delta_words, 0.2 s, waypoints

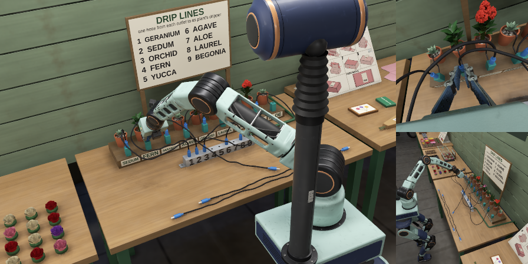R -273 873 1432, -31 71 64, 91 1 42, 12. Base. Camera 984, -4 52 85, 100 8 0

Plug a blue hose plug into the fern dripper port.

R left 1 down 3 tipright 1 close 12
